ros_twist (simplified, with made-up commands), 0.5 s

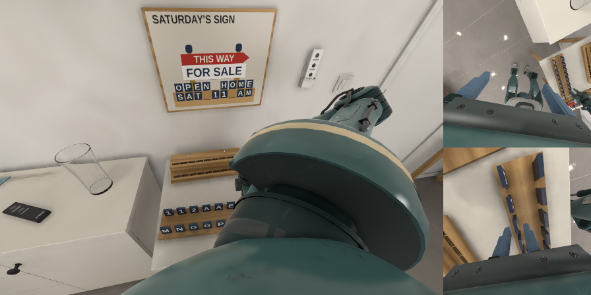R 176 -415 90, 0 0 -100, -62 78 0, 27. L 383 164 541, 0 0 -100, 0 -100 0, 110. Base. Head -58 40. Camera 74 -72 650, 41 -65 -64, -85 -53 0

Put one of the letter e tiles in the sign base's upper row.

right_twist: {linear: {x: 0.009, y: -0.001, z: -0.069}, angular: {x: 0.00, y: 0.00, z: 0.02}}
right_gripper: {position: 0.027}
left_twist: {linear: {x: 0.000, y: 0.000, z: 0.000}, angular: {x: 0.00, y: 0.00, z: 0.00}}
left_gripper: {position: 0.110}
cmd_vel: {linear: {x: 0.000, y: 0.000}, angular: {z: 0.000}}
head: {pan: 0.00, tilt: 0.00}
